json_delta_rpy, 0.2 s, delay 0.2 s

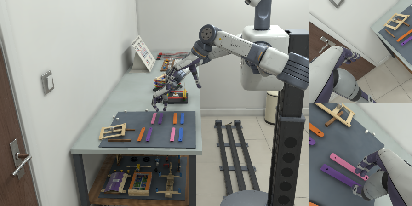R 565 -70 70, 0 0 -100, 100 9 0, 24, tips 15 27 125, 23 66 126, 6 66 126, -9 40 65, -21 39 59. L 374 388 368, 0 0 -100, -100 0 0, 96, tips 15 12 123, 21 -106 124, 4 -106 125, -13 -107 122, -28 -104 102. Base. Camera 236 1556 761, 20 -91 -37, -98 -20 -6

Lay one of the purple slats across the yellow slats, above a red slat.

{"right": {"position": {"x": -0.6, "y": 0.0, "z": -1.5}}}
